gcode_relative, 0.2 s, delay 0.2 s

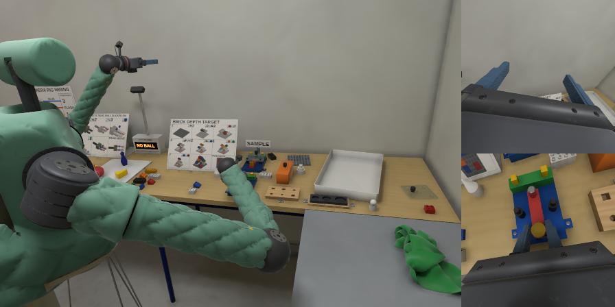R 758 190 54, 48 46 -75, 69 -73 0, 29. L 547 634 628, 93 37 -7, 37 -93 -2, 110. Base. Camera 133 -950 767, 43 82 -39, 87 -49 -9

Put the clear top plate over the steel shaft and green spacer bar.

T1 G91 G1 X0.1 Y-0.5 Z0.8 A0.0 B0.0 C0.0 S41.7
